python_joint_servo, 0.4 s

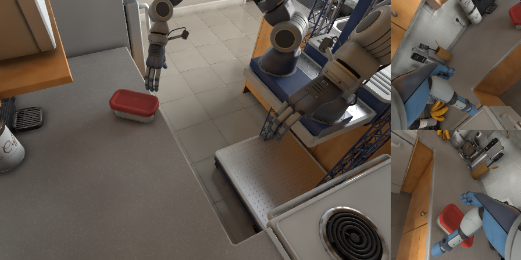R joints 56 46 58 102 -3 34 -62, 709 -167 142, -3 6 -100, 61 79 3, 81, tips 13 -24 95, 18 103 95, 3 103 97, -11 104 93. L joints 21 -6 -8 117 26 40 -46, 574 279 332, 0 0 -100, -100 0 0, 81, tips 13 10 103, 18 -89 104, 3 -89 105, -11 -90 102. Torso joints 605. Camera 940 504 743, -32 -54 -78, -90 44 6
right.servo_j([0.971, 0.804, 1.010, 1.779, -0.054, 0.586, -1.085])
right.gripper.move(0.081)
right.move_thumb(0.013, -0.024, 0.095)
right.move_index(0.018, 0.103, 0.095)
right.move_middle(0.003, 0.103, 0.097)
right.move_ring(-0.011, 0.104, 0.093)
left.servo_j([0.369, -0.113, -0.147, 2.036, 0.460, 0.693, -0.799])
left.gripper.move(0.081)
left.move_thumb(0.013, 0.010, 0.103)
left.move_index(0.018, -0.089, 0.104)
left.move_middle(0.003, -0.089, 0.105)
left.move_ring(-0.011, -0.090, 0.102)
torso.move(0.605)

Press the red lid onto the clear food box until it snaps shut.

finish()
